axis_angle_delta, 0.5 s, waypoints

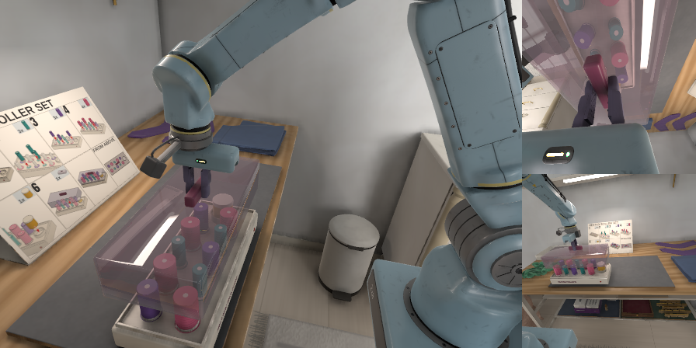R 551 -17 223, 0 0 -100, 100 -1 0, 17. Base. Camera 364 413 523, 13 -86 -50, -98 -19 7

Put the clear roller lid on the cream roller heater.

position: -0.4 0.0 -5.0; rotation: -0.01 0.98 -0.21 0.3; gripper: 0.0
